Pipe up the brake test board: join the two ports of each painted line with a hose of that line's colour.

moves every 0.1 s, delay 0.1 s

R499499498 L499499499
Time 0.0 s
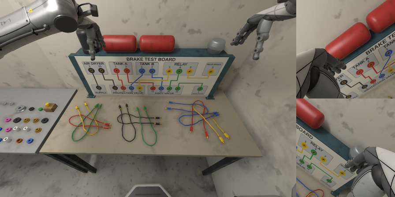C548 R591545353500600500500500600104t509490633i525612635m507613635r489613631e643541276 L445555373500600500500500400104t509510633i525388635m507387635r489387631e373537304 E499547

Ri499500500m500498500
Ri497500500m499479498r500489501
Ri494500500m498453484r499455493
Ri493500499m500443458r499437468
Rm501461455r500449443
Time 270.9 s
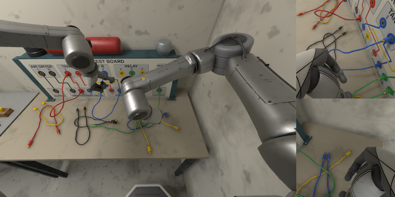C548 R499618328466583544592539499012t516531622i518571624m507547580r489543571e564540331 L451586356559568543576435501010t517468622i518430624m507453580r489457571e370512291 E499547

L492467488501501486500
L496481493501501490500
L499492497500501494500
hold
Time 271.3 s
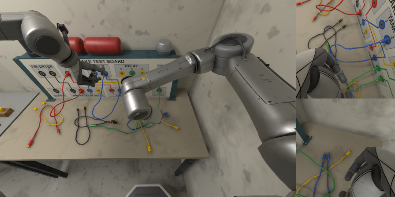C548 R499618329466583544592539499012t516531622i518571624m507547580r489543571e565541331 L449574352570557544563423500010t517468622i518430624m507453580r489457571e363512281 E499547

L502498499
hold
hold
hold
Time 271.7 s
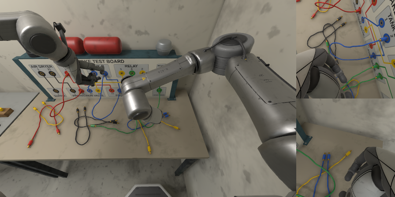C548 R499619328466583544592539499012t516531622i518571624m507547580r489543571e564540331 L449574351571556543562422500010t517468622i518430624m507453580r489457571e362512280 E499547

B499503500
B496512500
B491525500
B486538500
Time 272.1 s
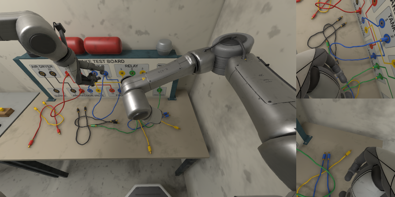C548 R498619328465583544592539499012t516531622i518571624m507547580r489543571e563540330 L448574351571556543563422500010t517468622i518430624m507453580r489457571e361512279 E499547

B483548500
B480555500
B479558500
B479557500
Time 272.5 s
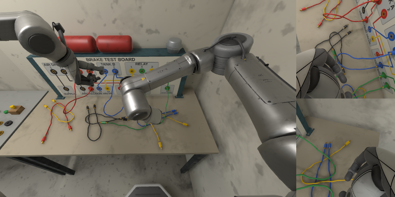C548 R499618328465583544592539500012t516531622i518571624m507547580r489543571e564540331 L448574351571556543562422500010t517468622i518430624m507453580r489457571e362512280 E499547

B481553500
B483546500
B487536500
B492524500
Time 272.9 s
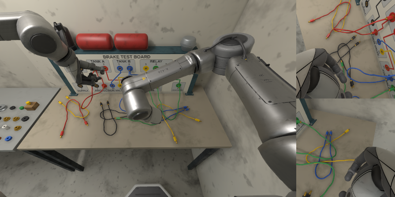C548 R500619329466583544592538499012t516531622i518571624m507547580r489543571e566540331 L449574352571556543562422500010t517468622i518430624m507453580r489457571e364512281 E499547

L504499500
hold
hold
hold
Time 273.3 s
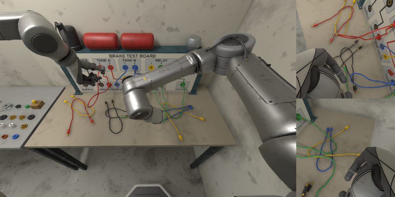C548 R500619329466583544592538499012t516531622i518571624m507547580r489543571e567540331 L450574352571556543562422500010t517468622i518430624m507453580r489457571e364512281 E499547

hold
hold
hold
hold
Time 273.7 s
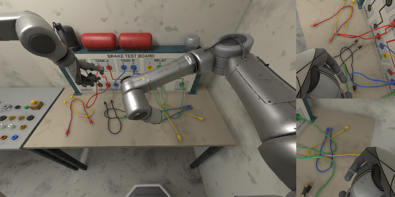C548 R499618328466583544592538499012t516531622i518571624m507547580r489543571e564540331 L449574351571556543562422500010t517468622i518430624m507453580r489457571e362513280 E499547

hold
hold
hold
R498500500501496499500
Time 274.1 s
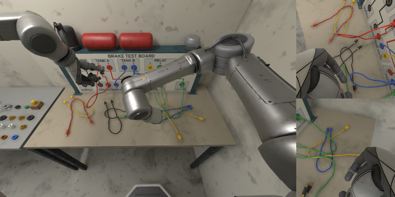C548 R499619328465583544592539499012t516531622i518571624m507547580r489543571e564540331 L449574352571556543562422500010t517468622i518430624m507453580r489457571e362512280 E499547

R496501502501492498500
R495503505501487497500
R493505508502483496500
R491507510503481495500
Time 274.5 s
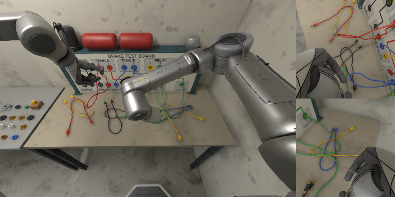C548 R498619330463584541593536509012t516531622i518571624m507547580r489543571e564540331 L449574352571556543562422500010t517468622i518430624m507453580r489457571e362512280 E499547

R488509512504481495500
R484510514504481496500
R482512515504481496500
R482514517504481497500
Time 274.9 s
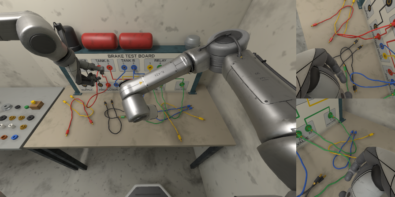C548 R491624336459585533588528539012t516531622i518571624m507547580r489543571e559538331 L449574352571556543562422500010t517468622i518430624m507453580r489457571e362512280 E499547

R482516518504481497500
R481517518505481497500
R480519518505481498500
R479520518505481498500
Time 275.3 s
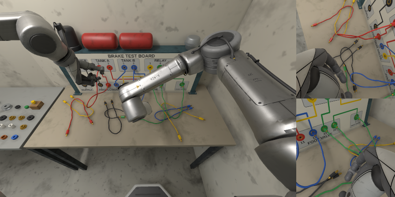C548 R483631343455585526575520563012t516531622i518571624m507547580r489543571e554540331 L449574352571556543562422500010t517468622i518430624m507453580r489457571e362512280 E499547

R479521518505481498500
R480522518506481499500
R481524517506481500500
R483525517506481500500
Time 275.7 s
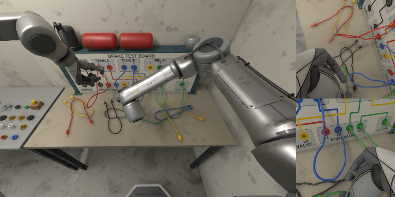C548 R474641351451585519555513582012t516531622i518571624m507547580r489543571e551545331 L449574351571556543562422500010t517468622i518430624m507453580r489457571e363512280 E499547

R484525515505481500500
R485526514505481501500
R487527512506480501500
R490528509506480501500
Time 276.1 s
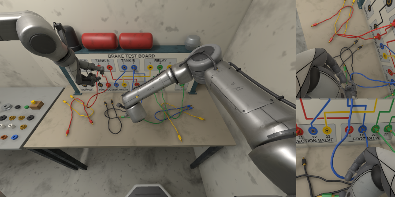C548 R467650357448585512534507594012t516531622i518571624m507547580r489543571e549550331 L449574351571556543562422500010t517468622i518430624m507453580r489457571e362512280 E499547

R493528507506482502500
R496526505504488502500e497523497
R499522502502494501500
R500513500
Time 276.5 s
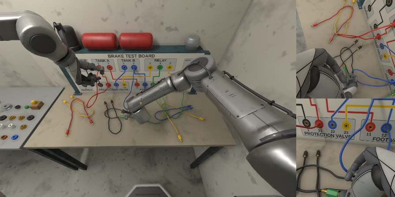C548 R463663361445583505509500600012t516531622i518571624m507547580r489543571e548560330 L449574351571556543562422500010t517468622i518430624m507453580r489457571e362512280 E499547

R501505499500500501500
R501499499
hold
hold
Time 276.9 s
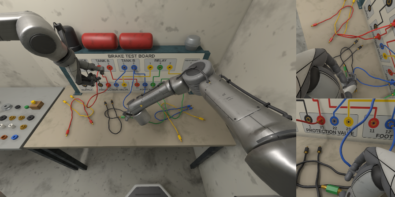C548 R463666361444583504508500600012t516531622i518571624m507547580r489543571e549562329 L449574351571556543562422500010t517468622i518430624m507453580r489457571e362512280 E499547

hold
R500499499
hold
hold
hold
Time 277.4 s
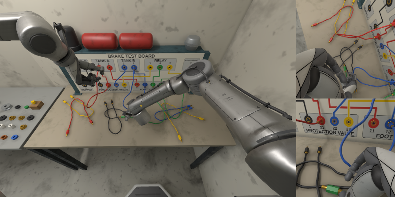C548 R463666361444583504508500600012t516531622i518571624m507547580r489543571e549562329 L449574351571556543562422500010t517468622i518430624m507453580r489457571e362512280 E499547

R493503500500499501500
R486508500501498503500
R485513499
R491514499
R496512499
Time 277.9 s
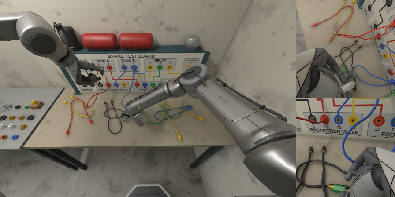C548 R458669361442582504506500600012t516531622i518571624m507547580r489543571e546567328 L449574351571556543562422500010t517468622i518430624m507453580r489457571e362512280 E499547

R500509499
R501505499
hold
hold
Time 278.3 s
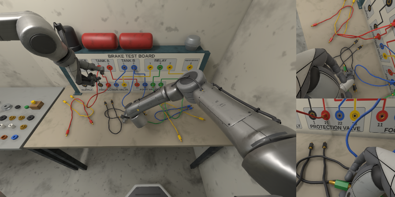C548 R457673361442581504506500600012t516531622i518571624m507547580r489543571e544571327 L449574351571556543562422500010t517468622i518430624m507453580r489457571e362512280 E499547

Rt500501500i500499500
Rt501504500i501495500
hold
Rt500504500i500495500
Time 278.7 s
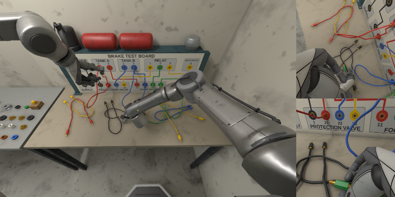C548 R457673361442581504507499600010t517532622i518569623m507547580r489543571e544571327 L449574351571556543562422500010t517468622i518430624m507453580r489457571e362512280 E499547

Rt501504500i500495500
Rt501504500i500495500
Rt500499500i501495500
Rt500504499i501496498
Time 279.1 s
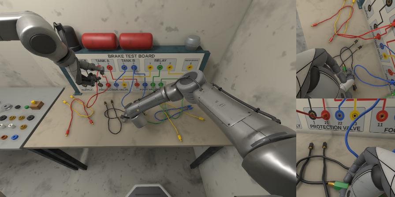C548 R457673361442581504507499600004t517536622i518565624m507547580r489543571e544571327 L449574351571556543562422500010t517468622i518430624m507453580r489457571e362512280 E499547

Rt501512496i502488494m500500498r500501498
Rt502521492i503482489m500500496r500500497
Rt502522491i504479487r500500497
R501495499t502521492m500500497r500500497
